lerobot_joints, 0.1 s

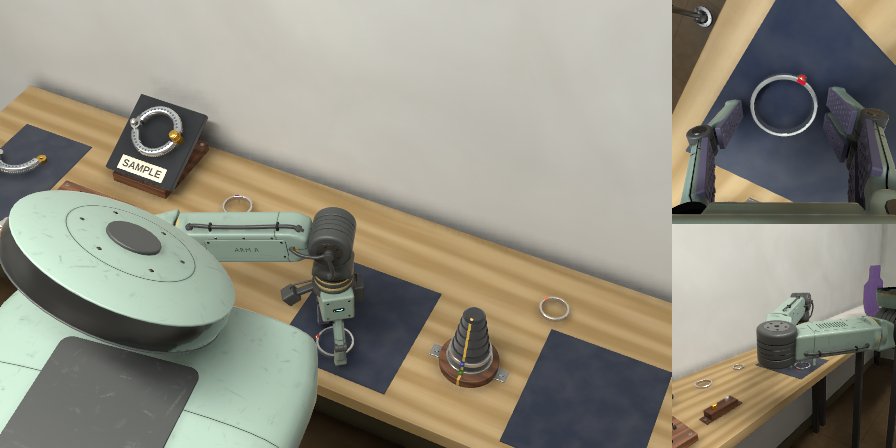R joints -54 90 81 133 -96 -97 -17, 567 -72 841, 0 0 -100, 88 48 0, 80. Torso joints 619. Base. Camera -472 -446 2246, 66 23 -72, 31 -95 -2
{"j1.pos": -54.2, "j2.pos": 89.6, "j3.pos": 81.0, "j4.pos": 133.0, "j5.pos": -95.8, "j6.pos": -96.9, "j7.pos": -17.5, "grip.pos": 67, "t1.pos": 618.6, "forward.pos": 0.0, "left.pos": 0.0, "turn_left.pos": 0.0}

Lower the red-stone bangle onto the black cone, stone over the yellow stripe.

{"j1.pos": -54.2, "j2.pos": 89.7, "j3.pos": 80.8, "j4.pos": 133.0, "j5.pos": -96.0, "j6.pos": -97.0, "j7.pos": -17.5, "grip.pos": 33, "t1.pos": 618.6, "forward.pos": 0.0, "left.pos": 0.2, "turn_left.pos": 0.0}
